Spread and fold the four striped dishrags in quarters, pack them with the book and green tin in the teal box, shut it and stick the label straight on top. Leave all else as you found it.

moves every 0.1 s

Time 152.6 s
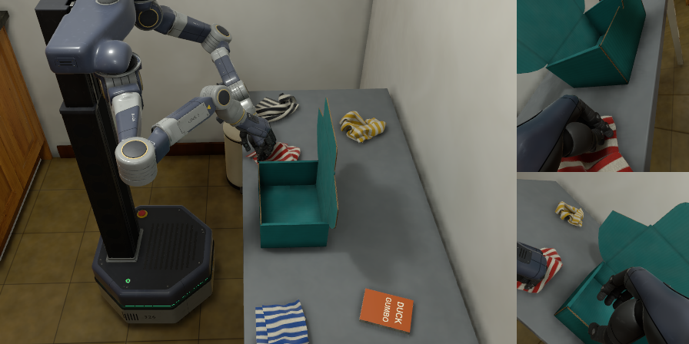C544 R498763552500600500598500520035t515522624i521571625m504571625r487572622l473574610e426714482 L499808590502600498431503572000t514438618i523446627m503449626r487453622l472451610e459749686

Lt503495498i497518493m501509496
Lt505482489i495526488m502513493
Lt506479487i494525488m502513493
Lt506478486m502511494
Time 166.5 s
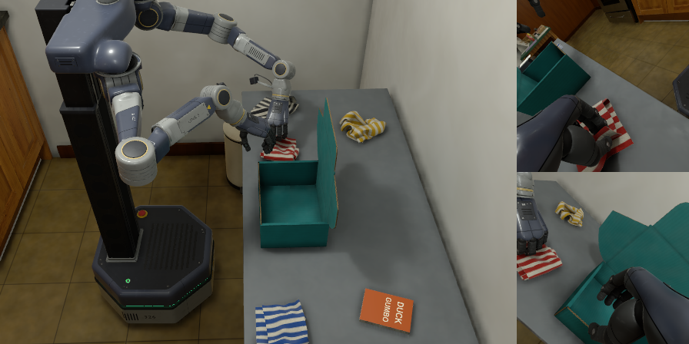C544 R497763552500600500598500520035t515522624i521571625m504571625r487572622l473574610e426714482 L511804613501600502523498597000t517457622i521443625m505442624r487446622l472445609e465738688

L495504501
L497503501500500499500
hold
hold
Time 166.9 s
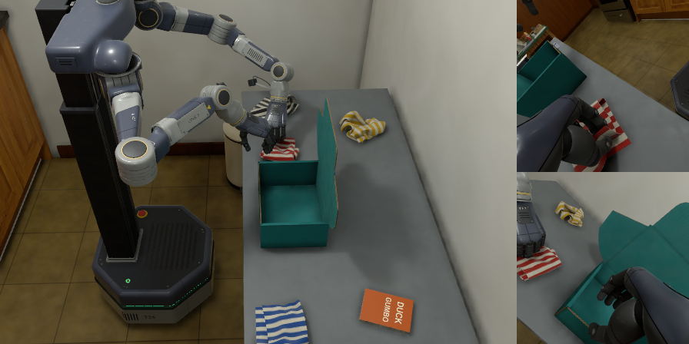C544 R497763552500600500598500520035t515522624i521571625m504571625r487572622l473574610e426714482 L510806613501600503523497597000t517457622i521443625m505442624r487446622l472445609e465739689

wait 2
L499499502
L500499504t499498499i500503499m500501500r500498500l500498500
L500499504t499508501i500497500m500496500r500492500l500493500
L500499504t499511502i500495501m499495501r500491500l499491500
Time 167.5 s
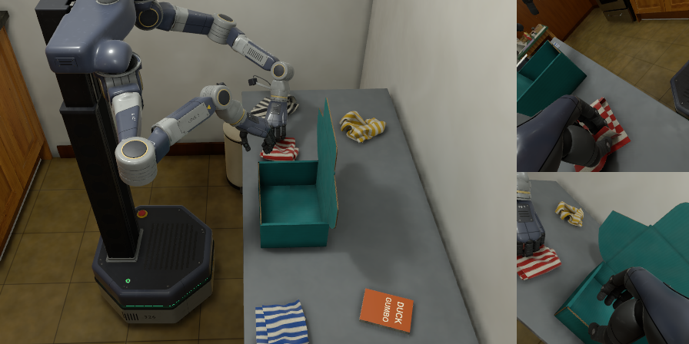C544 R497763552500600500598500520035t515522624i521571625m504571625r487572622l473574610e426714482 L510805614501600503523497597002t516459622i521442625m504442625r487443622l472442609e464739689

L500499504t499518502i500488501m499489501r500487500l500491500
L500498504t499509502i500495501m500496501r500495500
L499498504t500511501i500491500m500491500r500491500l500490500
L499499504t500506500l501491500
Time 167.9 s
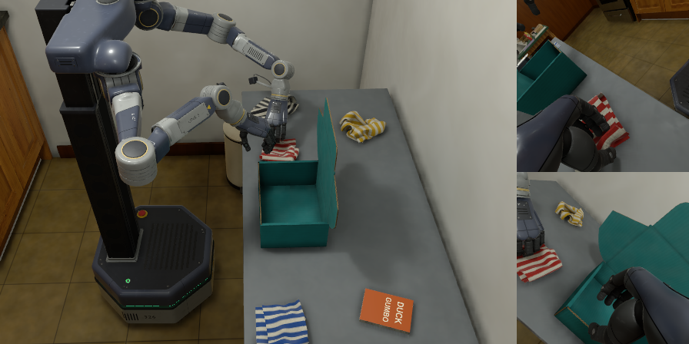C544 R497763552500600500598500520035t515522624i521571625m504571625r487572622l473574610e426714482 L511805615501600503523497597027t515474625i521433626m504433626r487432622l472431610e464739690

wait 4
L499499501
hold
hold
hold
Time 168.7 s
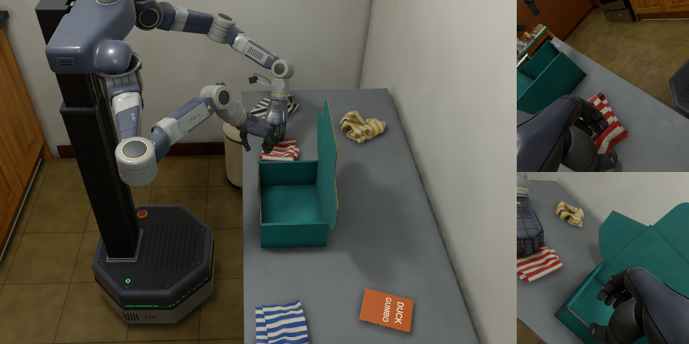C544 R497763552500600500598500520035t515522624i521571625m504571625r487572622l473574610e426714482 L511805616501600503523497597036t515478624i521428626m504427625r487427622l473425609e464739690

L499495501
L499491501
L499486501499499501500e502493504
L499483502498498501500e501492506
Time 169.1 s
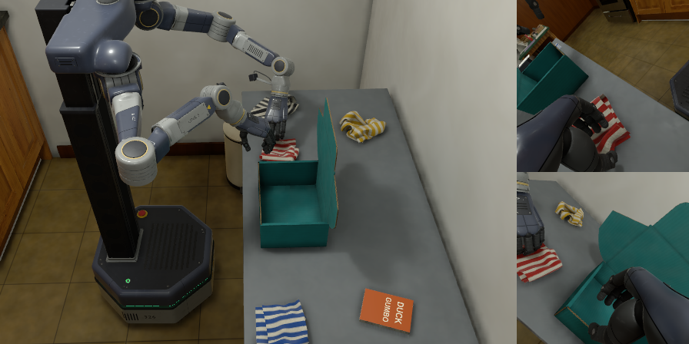C544 R497763552500600500598500520035t515522624i521571625m504571625r487572622l473574610e426714482 L511801616501600502523498597036t515478624i521428626m504427625r487427622l473425609e464737692

L499481503498497501500
L498480504499495500500t500501500i500499500r500499500
L497482506500493500500
L497482508500492500500m500499500l500499500
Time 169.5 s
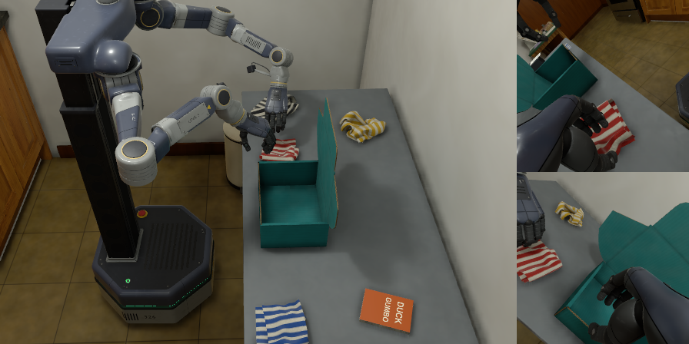C544 R497763552500600500598500520035t515522624i521571625m504571625r487572622l473574610e426714482 L510793618500600501515499599037t515479624i521427626m504427625r487427622l473425609e463734696

L496483510500489500500t500501500
L495484512500487500500t500501500i500499500r500499500e489493519
L494485515499486500500e488492520
L494486516500485500500t500501500m500499500l500499500
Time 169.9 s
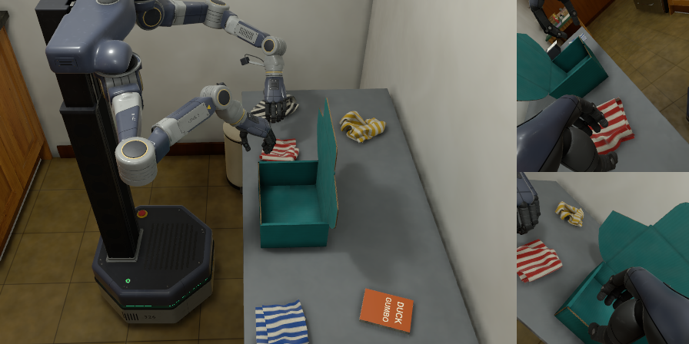C544 R497763552500600500598500520035t515522624i521571625m504571625r487572622l473574610e426714482 L509786623500600500496500600039t515480624i521426626m504426625r487426622l473424609e458731705

L494488517500483500500
L493488518500483500500t500501500
L492489519500483500500
L492490520500483500500t500501500i500499500m500499500r500499500l500499500e481492518
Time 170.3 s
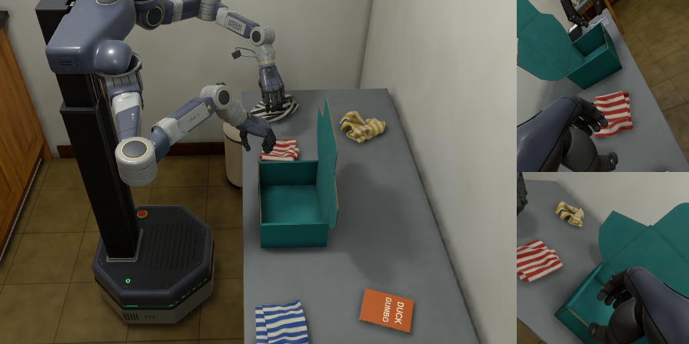C544 R497763552500600500598500520035t515522624i521571625m504571625r487572622l473574610e426714482 L506781631500600500471500596040t515481624i521426626m504426625r487425622l473423610e449729714

L492491520500483500500e481490517
L492492520500483500500t500501500i500499500e481492515
L492493520500484500500e481492514
L492494520500485500500t500501500i500499500m500499500r500499500l500499500
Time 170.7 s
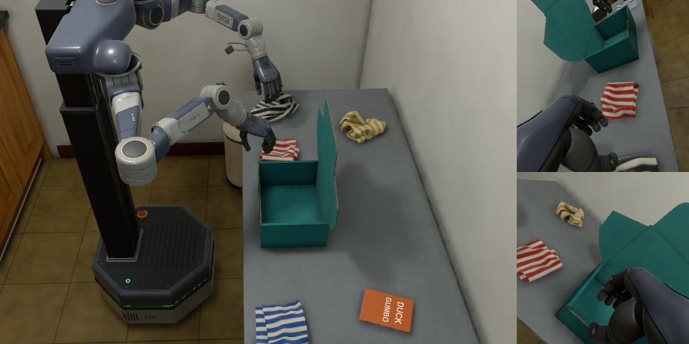C544 R497763552500600500598500520035t515522624i521571625m504571625r487572622l473574610e426714482 L503778640500600500447500585042t515481624i521425626m504425625r487425622l473423610e440725722

L491494521500486500500
L489494522500486500500t500501500i500499500r501499500l500499500
L488494523500485500500
L488494524500485501500t500501500i500499500m500499500r500499500l500499500
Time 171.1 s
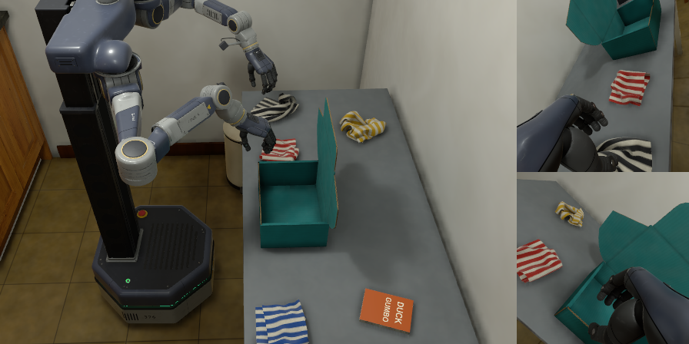C544 R497763552500600500598500520035t515522624i521571625m504571625r487572622l473574610e426714482 L499775650500600500429500571043t514482624i521424626m504424625r488424622l473422610e429723727

L488495525500486501500
L488496525501486500500t501501500i500499500r500499500l500499500e474495508
L488497524501487500500r500499500e476495506
L489497522500488500500e476497505
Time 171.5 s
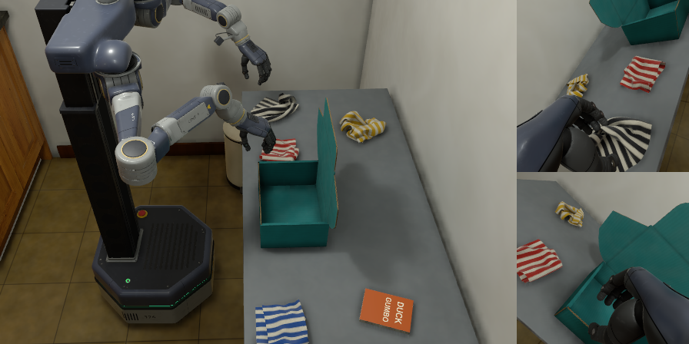C544 R497763552500600500598500520035t515522624i521571625m504571625r487572622l473574610e426714482 L494773661500600500416500554045t515483624i521423626m504423625r488423622l472421610e417722731

L490498518500490500500t500501500
L492498515500492500500m500499500l500499500
L494499512500494500500
L495500508500496500500
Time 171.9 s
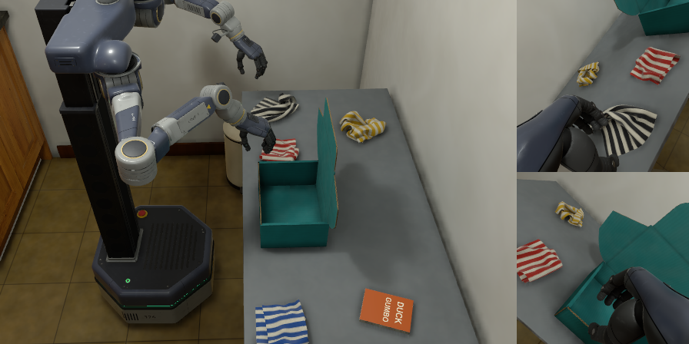C544 R497763552500600500598500520035t515522624i521571625m504571625r487572622l473574610e426714482 L491773668500600500409500542046t515484624i521423626m504422625r487422622l472420610e409722732

L496500504
hold
hold
hold
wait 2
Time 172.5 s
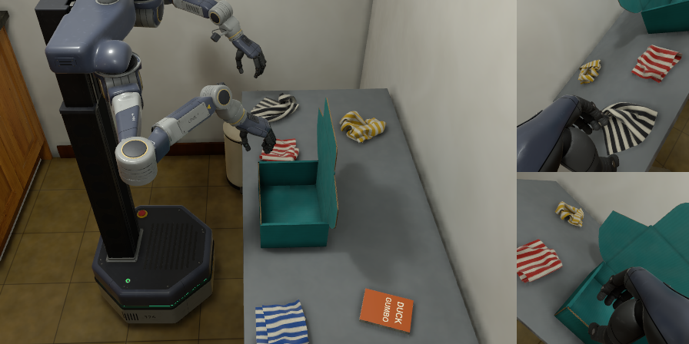C544 R498763552500600500598500520035t515522624i521571625m504571625r487572622l473574610e426714482 L490773669500600500409500541046t515484624i521423626m504422625r487422622l472420610e407722732

L500499499
L500499498 B500502500
L499500497 B500504500
L499500496 B500505500
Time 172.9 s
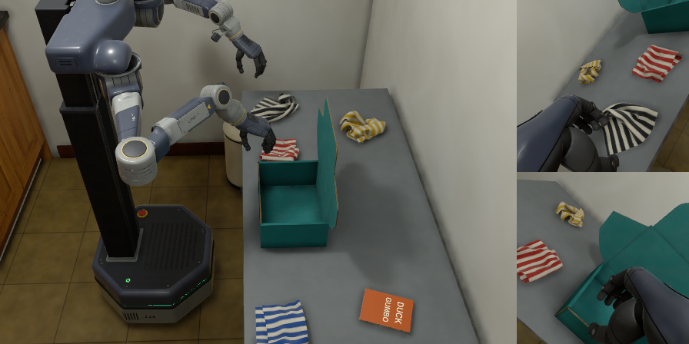C544 R497763553500600500598500520035t515522624i521571625m504571625r487572622l473574610e426714483 L490773669500600500409500541046t515484624i521423626m504422625r487422622l472420610e408722733

L500500494 B499506501
L500499492 B499507501
L499499491 B499508500
L500499490 B500509500
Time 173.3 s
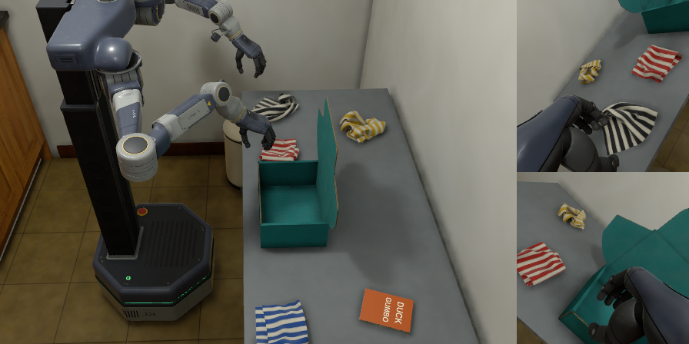C544 R497763556500600500598500520035t515522624i521571625m504571625r487572622l473574610e426714486 L490773669500600500409500541046t515484624i521423626m504422625r487422622l472420610e410723735

L501500490 B500510501
L501500489 B499511501
L501500487 B499512501
L500499486 B499513501
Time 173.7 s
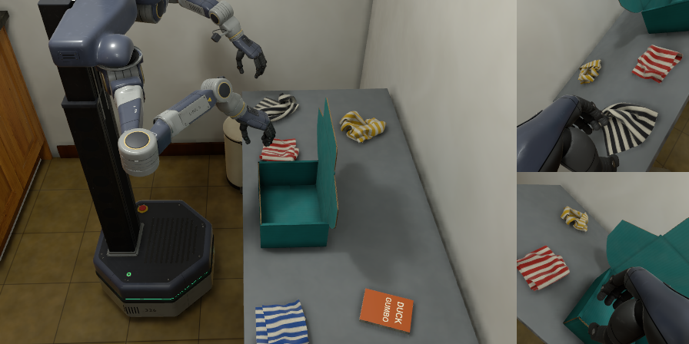C544 R497763561500600500598500520035t515522624i521571625m504571625r487572622l473574610e426714491 L491773669500600500409500540046t515484624i521423626m504422625r487422622l472420610e415724739

L500499486e516499497 B499514501
L501500485 B499515501
L501500485500501500500 B499515501
L501500484 B499515501
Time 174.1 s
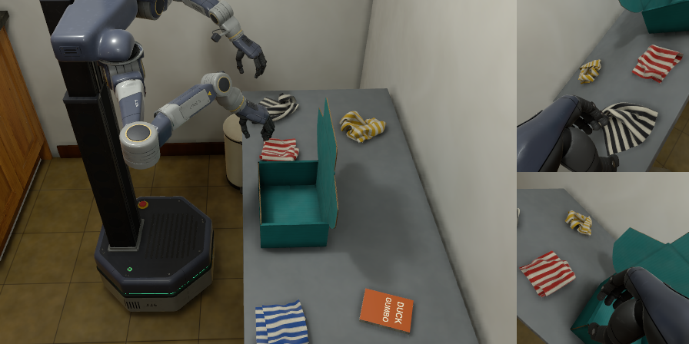C544 R497763568500600500598500520035t515522624i521571625m504571625r487572622l473574610e426714498 L491773669500600500409500541046t515484624i521423626m504422625r487422622l472420610e421725744

L500499484 B499516501
L500499483 B498516501
L501499483 B498516501
L501499483 B499517501
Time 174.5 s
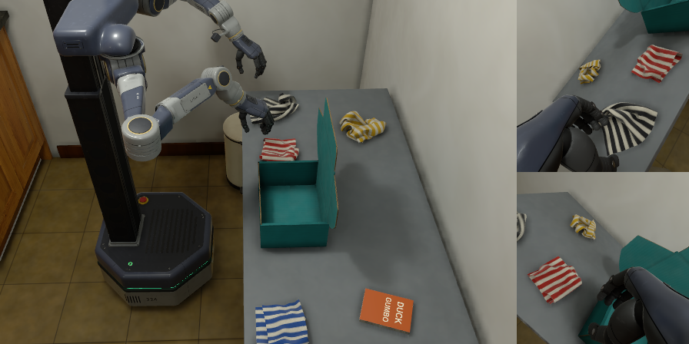C544 R496763576500600500598500521035t515522624i521571625m504571625r487572622l473574610e425714505 L490773669500600500409500540046t515484624i521423626m504422625r487422622l472420610e428727749

L501500483 B499517501
L502500483 B499516501
L501500483500501500500e519499491 B499516501
L500499483 B499516501
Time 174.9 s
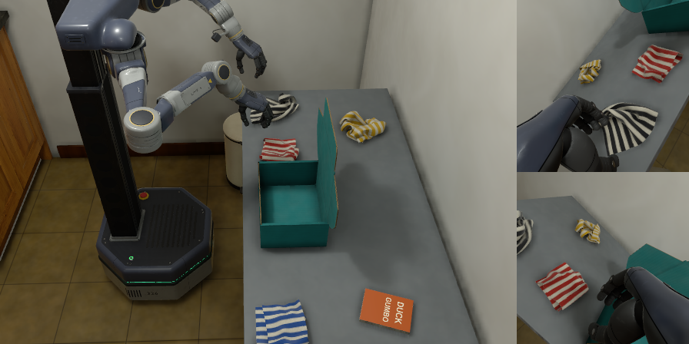C544 R496763584500600500598500521035t515522624i521571625m504571625r487572622l473574610e425714512 L491773669500600500409500541046t515484624i521423626m504422625r487422622l472420610e435728752

L500499485 B499515501
L500499485 B499514501
L501499485 B499514500
L501500486 B499513500
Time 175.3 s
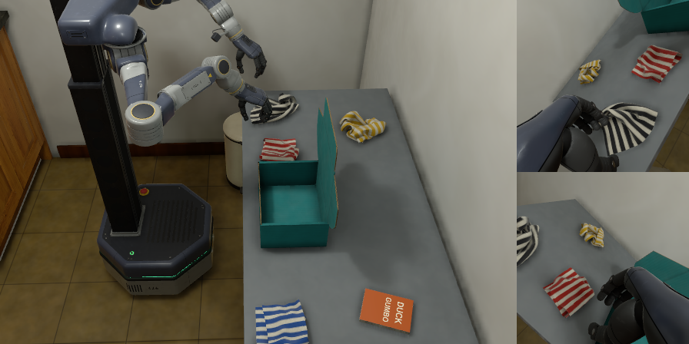C544 R495763590500600500598500521035t515522624i521571625m504571625r487572622l473574610e425714519 L491773669500600500409500541046t515484624i521423626m504422625r487422622l472420610e441728754

L500500487 B499513501
L500500488 B499512501
L500499490 B499511501
L500499490 B499509501
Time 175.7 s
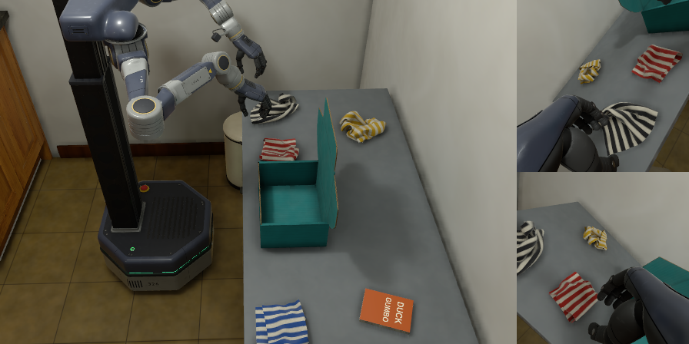C544 R495763596500600500598500521035t515522624i521571625m504571625r487572622l473574610e425714524 L490773669500600500409500541046t515484624i521423626m504422625r487422622l472420610e445730756

L500499491 B499508501
L500500492 B499507500
L500500494 B500506500
L500499495 B500505500
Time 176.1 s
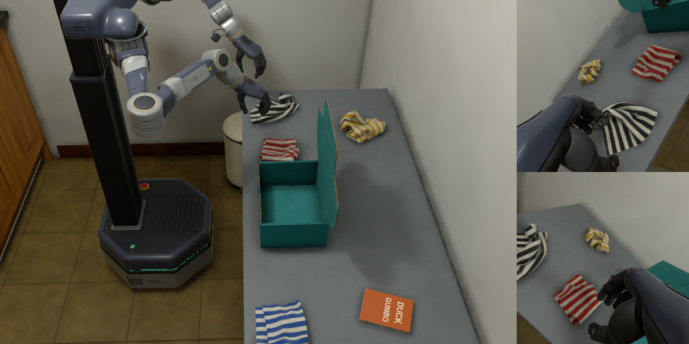C544 R495763599500600500598500521035t515522624i521571625m504571625r487572622l473574610e425714528 L490773669500600500409500541046t515484624i521423626m504422625r487422622l472420610e447730756

L500499497 B500504500
L499500498e503496499
Le502496499
L498499499501501500500
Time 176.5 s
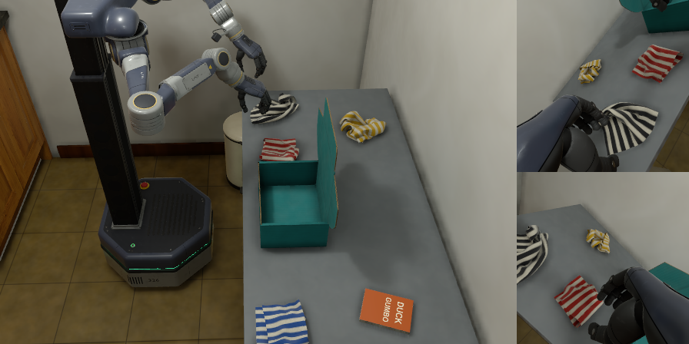C544 R495763600500600500598500521035t515522624i521571625m504571625r487572622l473574610e425714529 L491773669500600500409500540046t515484624i521423626m504422625r487422622l472420610e448729757

hold
hold
hold
L502502503500501500500
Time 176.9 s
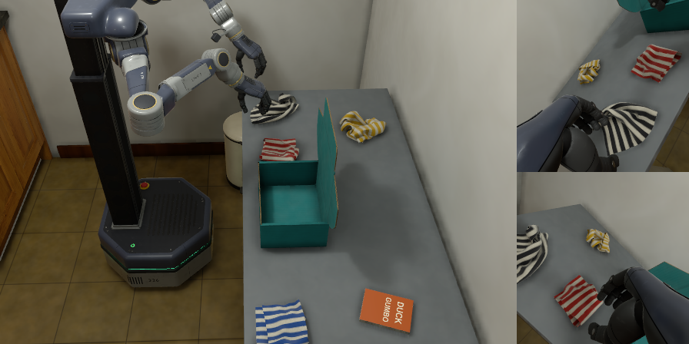C544 R495763600500600500598500521035t515522624i521571625m504571625r487572622l473574610e424714529 L490773669500600501409499541046t515484624i521423626m504422625r487422622l472420610e449729756

L505506505499502499500m500501500
L508510508499503499500
L511513511499503499500l500501500
L512516511499504498500
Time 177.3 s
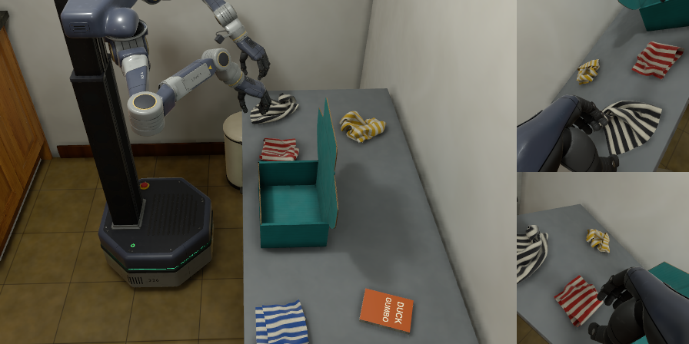C544 R495763600500600500598500521035t515522624i521571625m504571625r487572622l473574610e424714529 L494777672501600500411501545046t515484624i521423626m504423625r487422622l472420610e445730759

L512517511499504498500t500499500i500501500m500501500r500501500
L512518510499504499500
L512519508499504499500e496502502
L511519506500503499500
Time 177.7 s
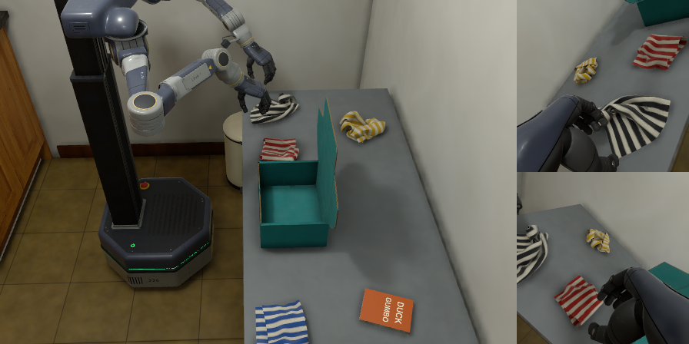C544 R495763600500600500598500521035t515522624i521571625m504571625r487572622l473574610e425714529 L500785676502600498414503551045t515483624i521424626m504424625r488423622l472421610e441733761

L511519505500502499500
L510519503499502499500
L509520503500503500500i500501500l500501500
L508520502t500499500
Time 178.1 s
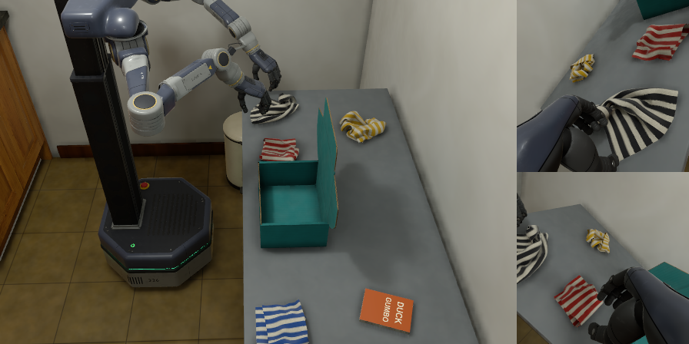C544 R495763600500600500598500521035t515522624i521571625m504571625r487572622l473574610e425714529 L505794678503600498416503554044t515483624i521424626m504424625r488423622l472421610e441735760

L508519502500501500500
L506515501500501499500
L503510501500501499500e502501498
hold
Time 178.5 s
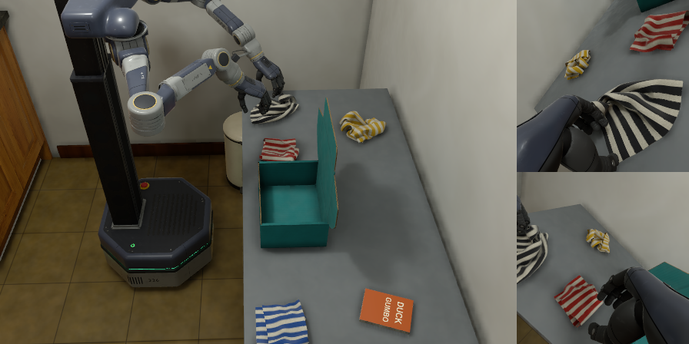C544 R495763600500600500598500521035t515522624i521571625m504571625r487572622l473574610e425714529 L508801678503600498417503555043t515482624i521425626m504424625r488423622l472421610e442737758

hold
L499499500
hold
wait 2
L499503500
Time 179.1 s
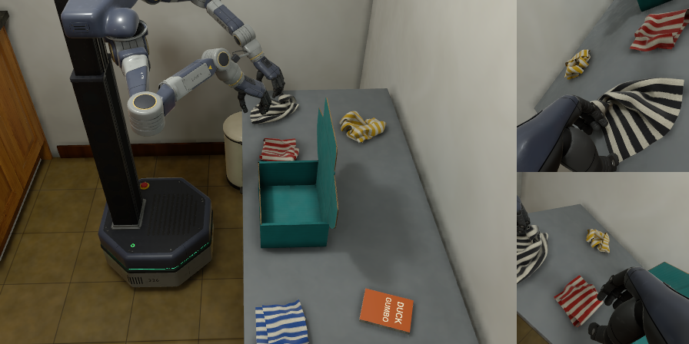C544 R495763600500600500598500521035t515522624i521571625m504571625r487572622l473574610e425714529 L509802678503600498417504555043t515482624i521425626m504424625r488423622l472422610e442737758

L499506499500501500500
L499508499
L499509499500501500500
L499510499500502500500
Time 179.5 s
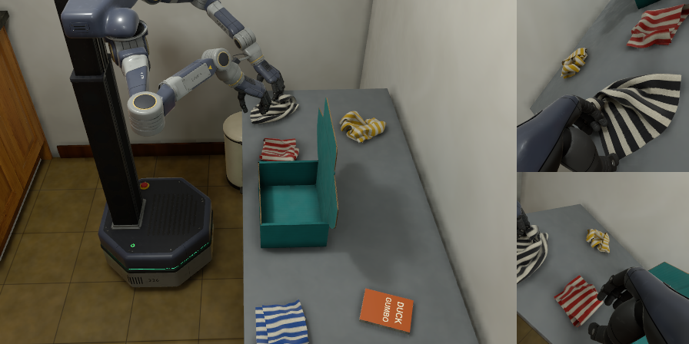C544 R495763600500600500598500521035t515522624i521571625m504571625r487572622l473574610e425714529 L509806677503600498418503557043t515482624i521425626m504424625r488423622l472422610e442739757

L499510499
L499508499499501500500
L499506499
hold
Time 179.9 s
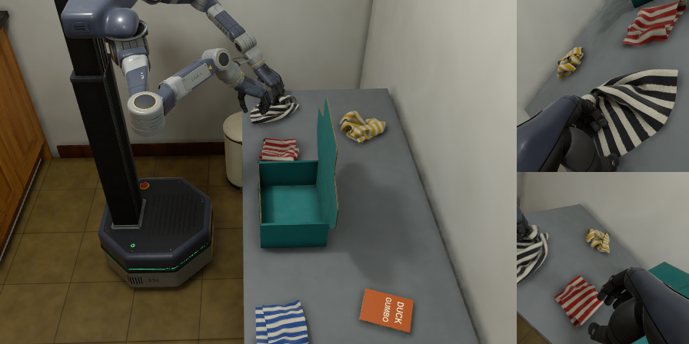C544 R495763600500600500598500521035t515522624i521571625m504571625r487572622l473574610e425714529 L509809677503600497419504558043t515482624i521425626m504424625r488423622l472422610e442740756

L499501500
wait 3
L499501500
L499502500
L499503500
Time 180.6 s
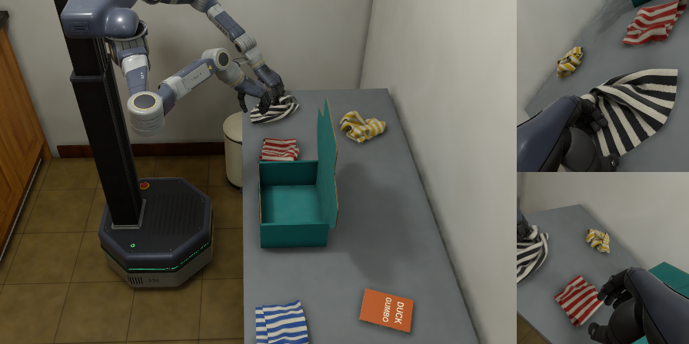C544 R495763600500600500598500521035t515522624i521571625m504571625r487572622l473574610e425714529 L509810677503600497419504558043t515482624i521425626m504424625r488423622l472422610e442741756

Lt500497500i500503500m500504500r500504500l500503500
Lt500495500m500502500r500507500l500507500
Lt501489499i500506499m500503499
Lt501484497i500508498m500503499r500505500l500505500
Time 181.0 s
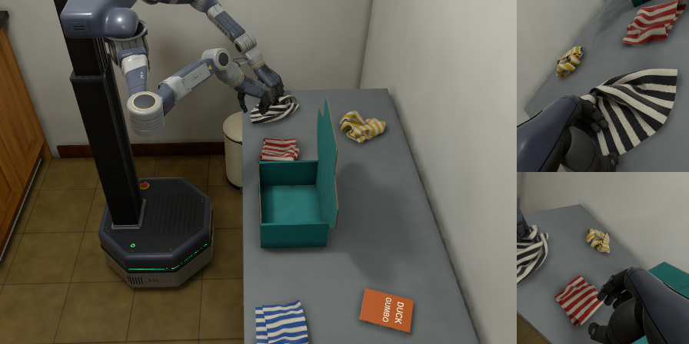C544 R495763600500600500598500521035t515522624i521571625m504571625r487572622l473574610e425714529 L508810677502600498419503558035t515478624i521430625m504427625r488430622l472428610e442741756

Lt501484497m500504499
Lt501489498i500505500m500504500r500503500l500503500
L499501501t500494499i500504500m500504500r500504500l500503500
L498501501m500504500r500504500l500504500
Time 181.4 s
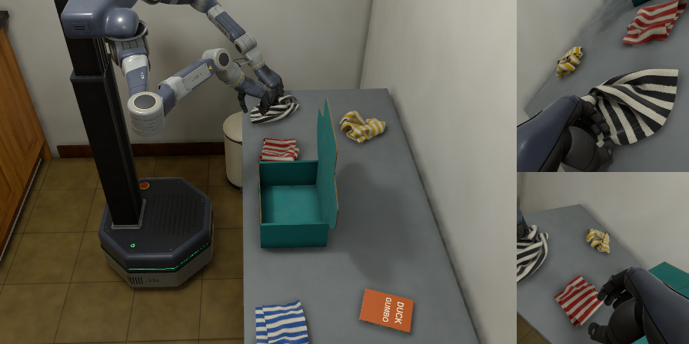C544 R495763600500600500598500521035t515522624i521571625m504571625r487572622l473574610e425714529 L509810677503600497419504558015t516464621i521437624m504432624r488434622l472432610e442741756

L498502501t500500501r500504500l500504500
L499503501t500503501r500503500l500504500
Lt499504502i500500501m500501501r500503500
Lt499505502i500499501
L498503501t499504502l500501500
Li500499500m500501500r500502500l500502500
Lt500502500i500501500m500502500
Lt500498500i500503500m500503500
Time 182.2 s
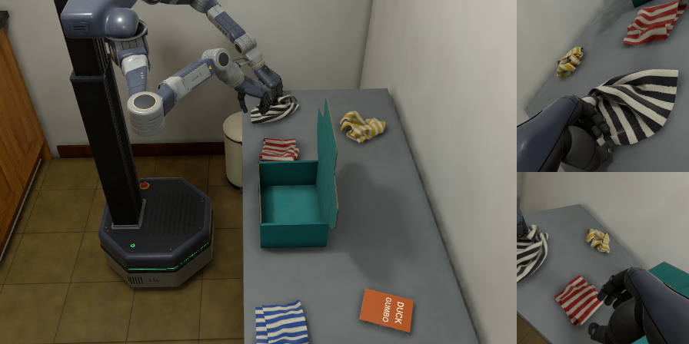C544 R495763600500600500598500521035t515522624i521571625m504571625r487572622l473574610e425714529 L509810677503600497419504558013t516464623i521438624m504435624r488440622l472438610e442741756

Lt500493498i500506499m500504500
Lr500501500l501501500
Lt500493498i500505499m500503500r500502500l501502500
Lm500503500r500502500l500503500
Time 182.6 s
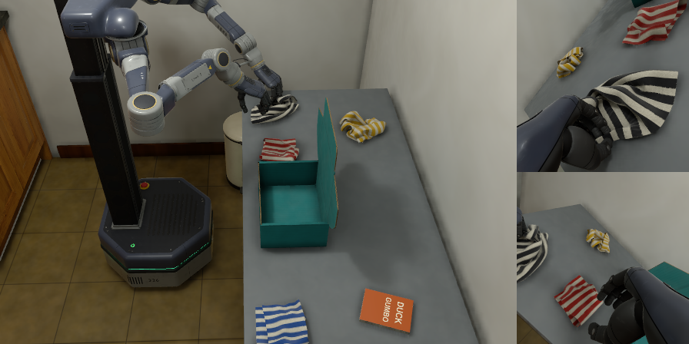C544 R495763600500600500598500521035t515522624i521571625m504571625r487572622l473574610e425714529 L509810677503600497419504558004t516460622i521442624m504439624r488442622l473440610e442741756

Lr500502500
Lt500495499i500504499
Lr500501500l500501500
Lm500503500r500501500
L498503501t500494498i499505498m500504499r500502500l500501500
hold
Ll500501500
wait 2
L499500501
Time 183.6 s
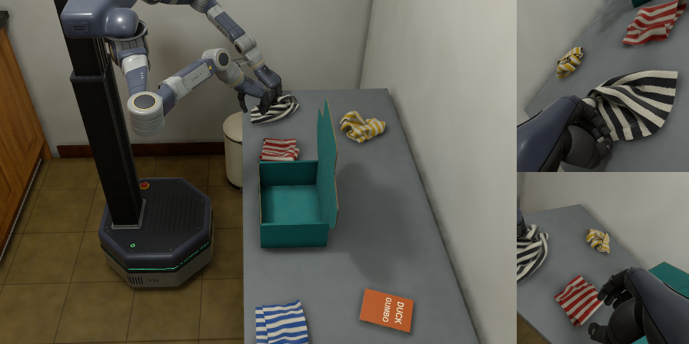C544 R495763600500600500598500521035t515522624i521571625m504571625r487572622l473574610e425714529 L509810677503600497419504558004t516460622i520443624m503439624r488445622l472443610e442741756

R499500501501500500500 L499496501501500501500
R499499501502500500500 L499492501t500494498i500504499
R500499500502500501500i500501500m500501500r500501500 L499489500
R499499500503501501500 L499486500500499500500i500505499
